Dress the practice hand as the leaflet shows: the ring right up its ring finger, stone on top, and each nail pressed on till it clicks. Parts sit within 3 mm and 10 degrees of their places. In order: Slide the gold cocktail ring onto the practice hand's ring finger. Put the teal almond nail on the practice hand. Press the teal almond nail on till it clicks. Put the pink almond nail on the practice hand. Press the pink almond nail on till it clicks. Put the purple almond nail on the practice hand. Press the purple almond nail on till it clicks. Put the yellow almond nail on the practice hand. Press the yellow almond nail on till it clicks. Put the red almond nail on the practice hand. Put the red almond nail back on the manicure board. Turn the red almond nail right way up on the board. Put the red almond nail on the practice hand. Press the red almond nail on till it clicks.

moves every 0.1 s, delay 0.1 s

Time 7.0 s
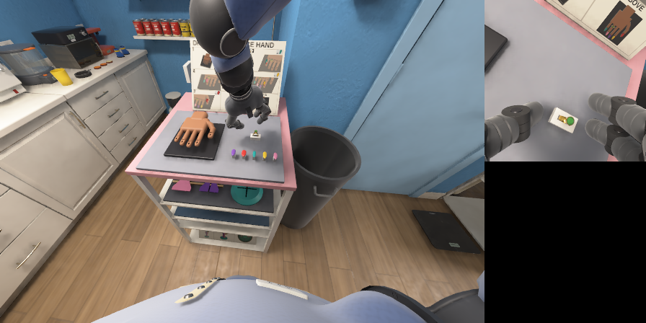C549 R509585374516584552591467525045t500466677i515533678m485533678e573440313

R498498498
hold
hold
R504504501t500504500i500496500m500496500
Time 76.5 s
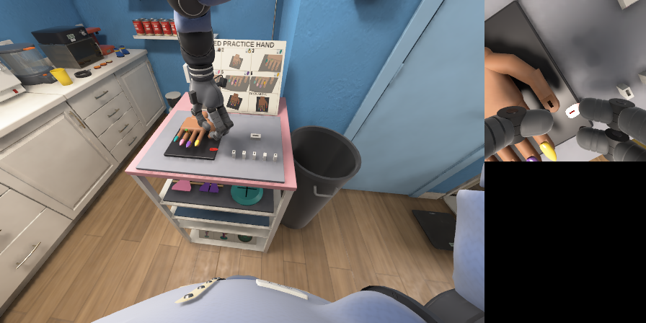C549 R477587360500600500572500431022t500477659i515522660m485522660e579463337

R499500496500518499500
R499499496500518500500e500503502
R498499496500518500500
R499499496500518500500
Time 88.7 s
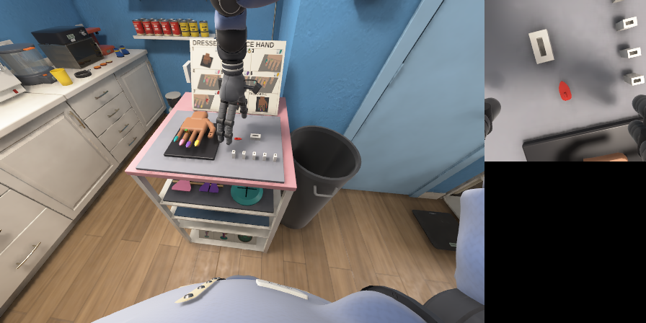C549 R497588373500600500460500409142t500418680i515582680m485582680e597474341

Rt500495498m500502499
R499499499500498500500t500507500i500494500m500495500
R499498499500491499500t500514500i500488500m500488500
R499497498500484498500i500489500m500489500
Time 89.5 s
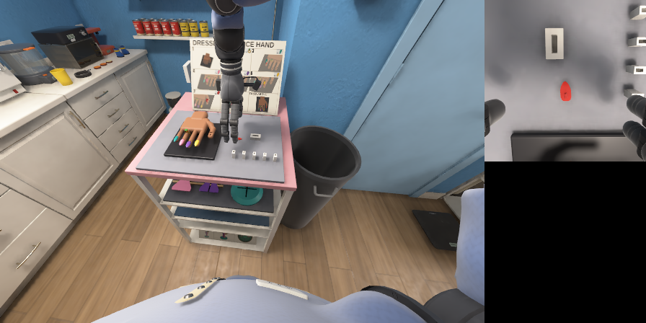C549 R497588373503600500485500401126t500425676i515573678m485574678e594471340

R499498499500482498500t500506500i500489500m500489500
R499498499500482497500t500507500i500489500m500489500
R499497498500482497500t500508500i500489500m500489500
R498498497501482498500t500508500i500489500m500489500e492491495
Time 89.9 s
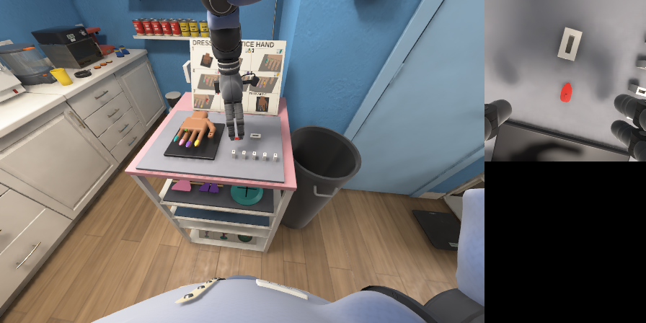C549 R497587373506600501513500401106t500432677i515560678m485561678e590468338

R498498498501482498500t500509500i500488500m500488500
R499498498501482498500t500509500i500488500m500488500
R498498498501482498500t500509500i500488500m500488500
R498498498501482498500t500509500i500488500m500488500
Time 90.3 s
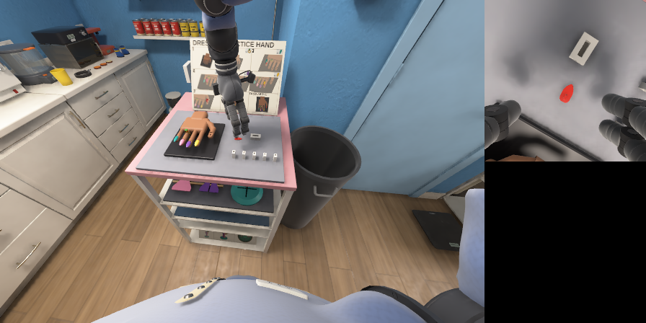C549 R496587373509600504539500408082t500442677i515546678m485547678e587464336

R498498498501482498500t500511500i500488500m500488500
R499499498501482499500t500512500i500488500m500487500
R499499498502482499500t500512500i500494500m500489500e499494495
R499499498502482498500t500512500i500494500m500494500
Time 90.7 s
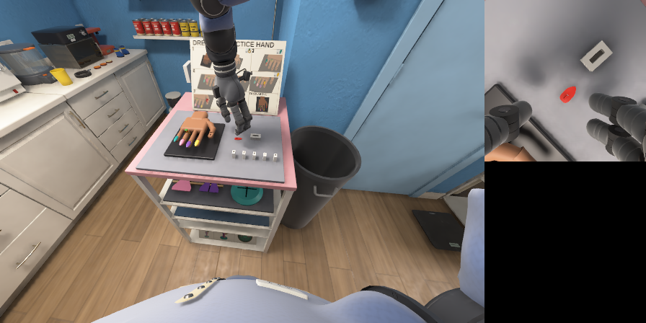C549 R496587372510599508563500422055t500455677i515532678m485533678e585461334

R498498498501482498500t500512500i500496500m500497500
R499498499501483499500t500501500i500498500m500498500
R500499499502483499500t500503499i500495499m500496499
R499499498502482499500t500505500i500499500m500499500
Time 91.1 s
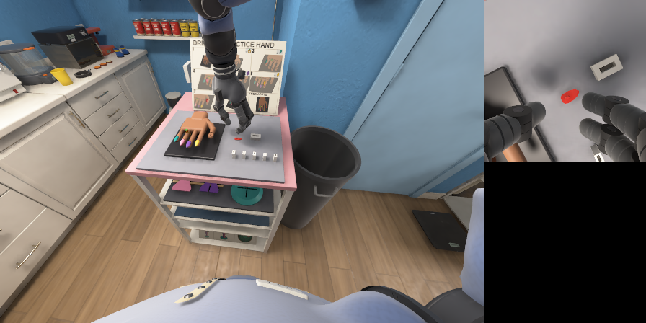C549 R496587372509599512582500442036t500468677i515527678m485526678e585459332

R498499498502481499500t500505499i500498499m500498499e504496494
R499499498502482499500t500505499i500497499m500497499
R499499498502482500500t500502500i500501500m500501500
R499499498502482500500
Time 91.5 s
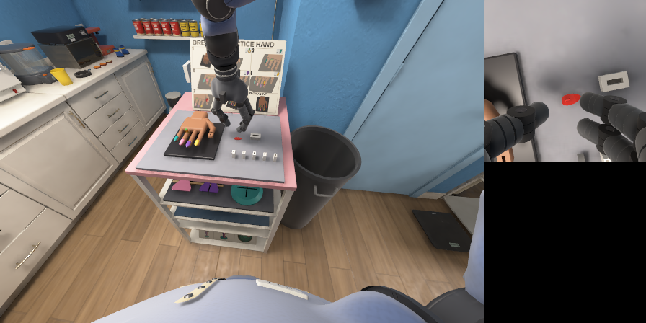C549 R496586372507598517594499467030t500471676i515524677m485523678e586456329

R499499499502482500500
R499499499502482500500
R499500498502482500500e511499497
R499500498502482500500
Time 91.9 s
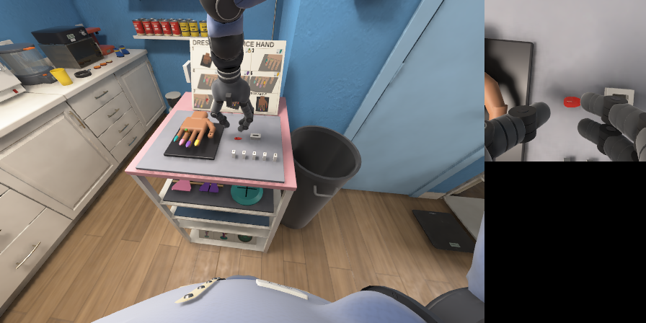C549 R496586372501598521600500494030t500473676i515525678m485525678e590456328

R499500499502482500500
R499500499502482501500
R499500499502482501500
R500500499502482501500
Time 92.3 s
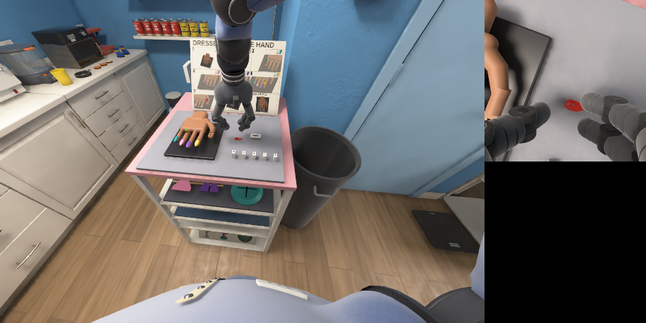C549 R496587372496597524598500518030t500473676i515525678m485525678e595456327

R499500499502482501500e517505498
R499500498502482501500
R499500498502482501500
R500500500502482501500
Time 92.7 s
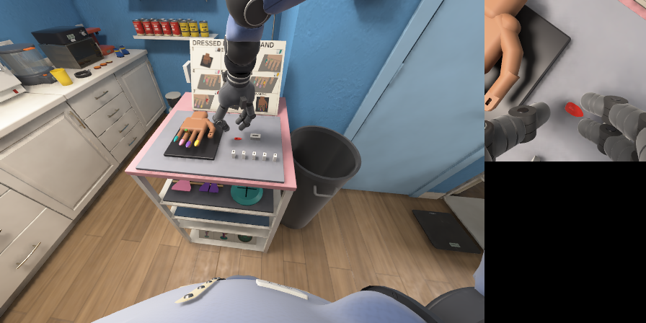C549 R495588371487596524588500547030t500473676i515525678m485525678e601458326

R499500500502482501500
R499500500501482502500e518509499
R499501499501482502500
R499501499501482502500
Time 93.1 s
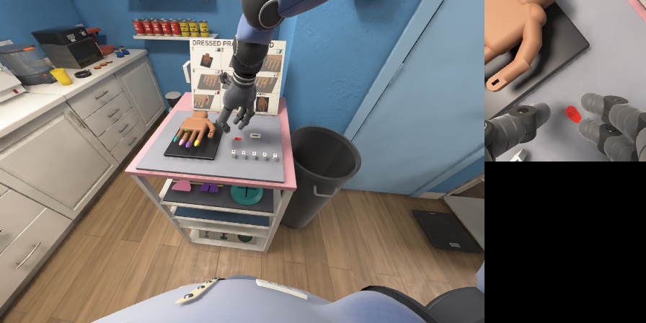C549 R495588372479595522572500569030t500473676i515525678m485525678e608461325

R499500500501482502500
R499500500501482502500
R499501500501482502500
R499501500501482502500
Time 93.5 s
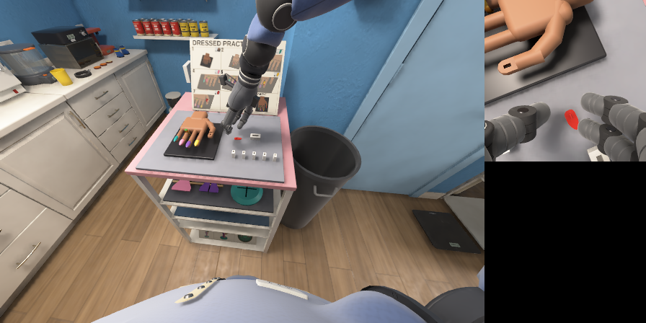C549 R495589372472594517553500585030t500473676i515525678m485525678e615465326

R499501500501482502500e511509501
R499500499500484502500
R499500499500491501500
hold
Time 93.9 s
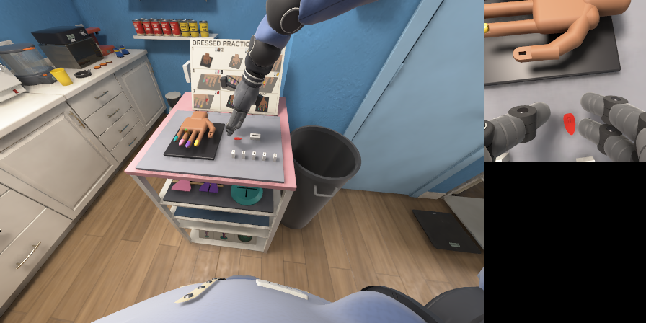C549 R494589372465593509526500596030t500473676i515525678m485525678e619468326

hold
hold
R499499499500492500500
R499500500501486501500
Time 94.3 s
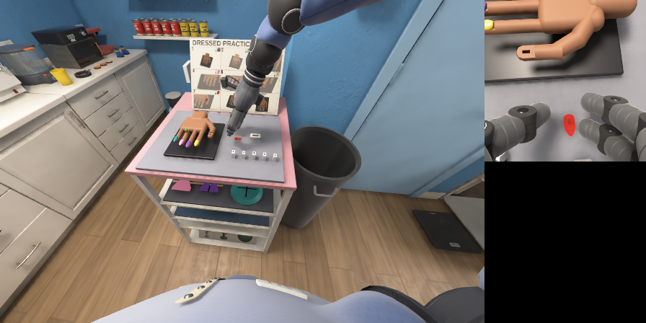C549 R494590372465593508524500597030t500473676i515525678m485525678e620469326

R499500500501490501500
R499499499500496501500
hold
R499499499
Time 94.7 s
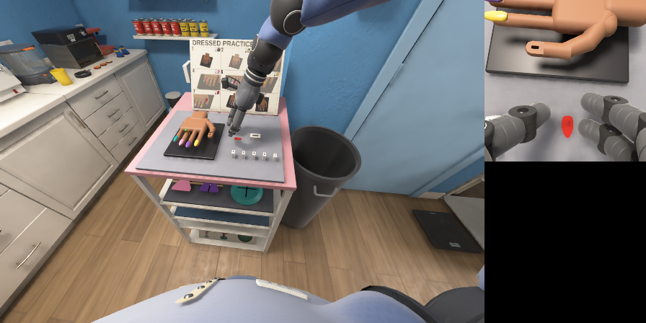C549 R494590372463593504510500599030t500473676i515525678m485525678e621470327

Rt500504500i500496500m500496500
R499501499
R499502499t500504500i500495500m500495500
R499503499t500504500i500495500m500495500
R499504499t500504500i500496500m500495500
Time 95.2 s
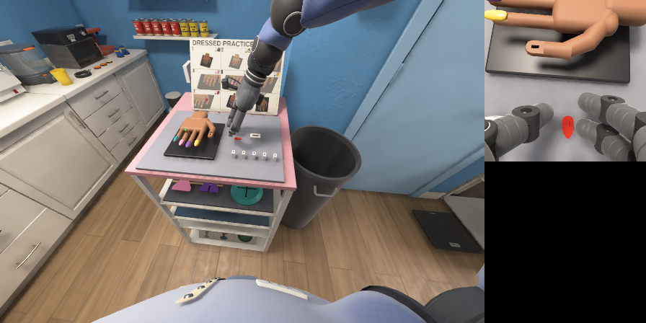C549 R494591372462593504510500599023t500476676i515522678m485521678e621471327

R499504499t500504500i500495500m500495500
R499503499t500504500i500495500m500495500
R499503499t500504500i500495500m500495500
R499503498t500504500i500495500m500495500
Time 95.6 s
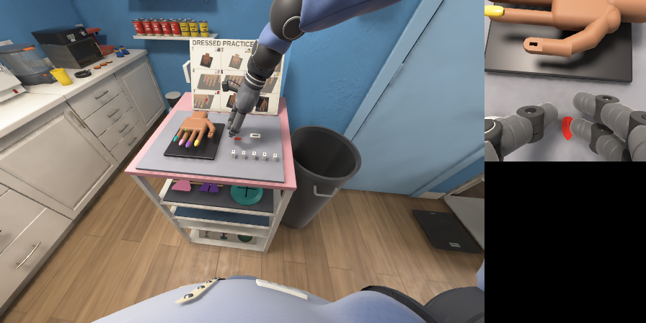C549 R494593372462593504510500599012t500481676i515516678m485516678e621472328

R499504498t500504500i500495500m500495500
R499504499t500504500i500495500m500495500
R499503499t500504500i500495500m500495500
R499502499500501499500t500504500i500496500
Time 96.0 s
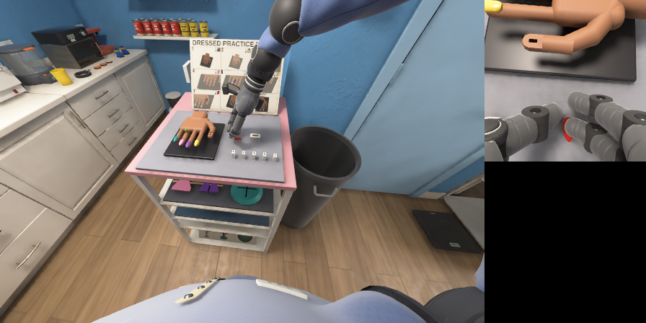C549 R494595372462593504510500599002t500486676i515511678m485510678e621473329

R499501499t500504500
Rt500501500
Rt500503499i500497499m500496499
Rt500504498i500496498
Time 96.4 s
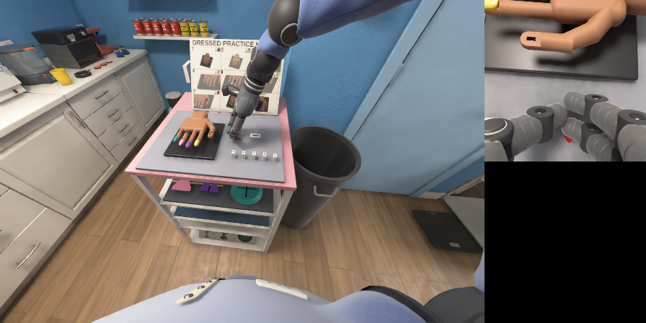C549 R494596372463593504511500599000t500490676i515507678m485507678e620473330

hold
R499500499i500497499m500498499
R500501499t500501500i500499500m500499499
R500502499500499500500
R499502500
R499501500e501501501
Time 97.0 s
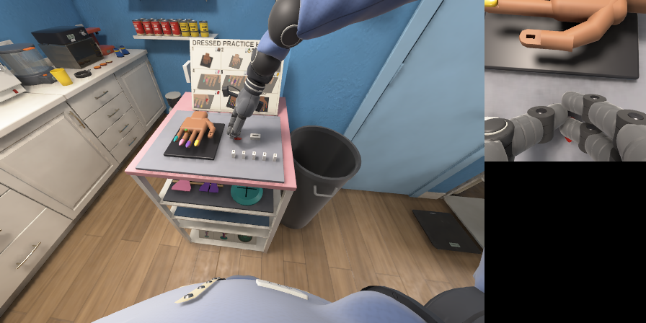C549 R494596372463593504511500599000t500491676i515505677m485505678e620474330

R499501499501500501500e502501500
hold
R499500499500500500500
hold
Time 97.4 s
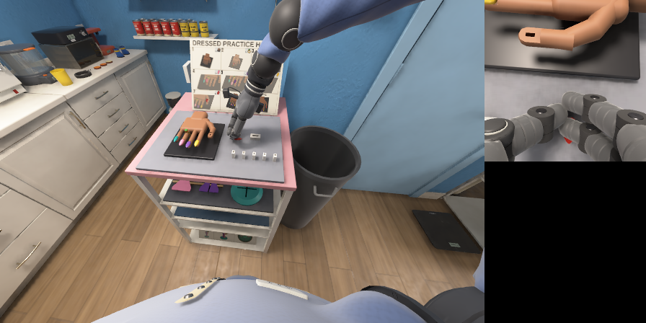C549 R494597372462593504510499599000t500491676i515505677m485504677e620474330

hold
R499500501
R499500503
R500500504
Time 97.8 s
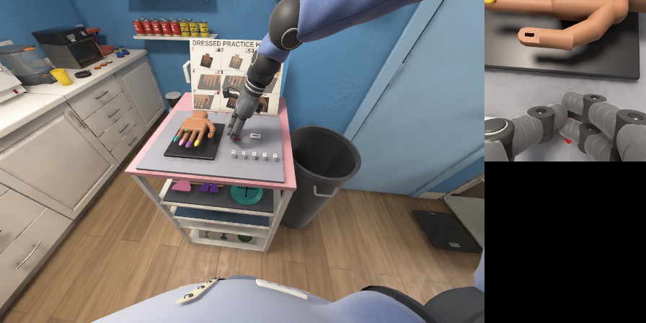C549 R494597372462593504510500599000t500491676i515505677m485504677e620474330

R500500505m500501501
R499500505
R499501505
R499501505m500500501
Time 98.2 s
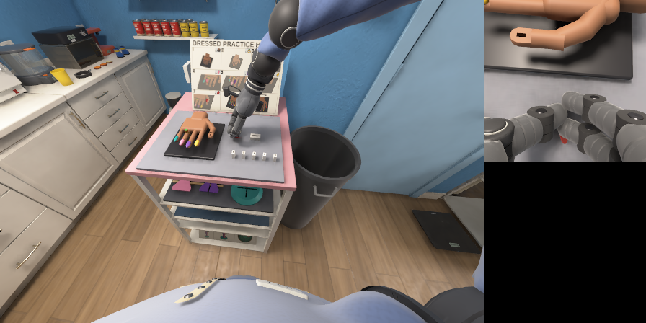C549 R495597374462593504510500599000t500491676i515505677m485503676e620474331

R499502504
R499502504m500501501
R499502505
R499500505
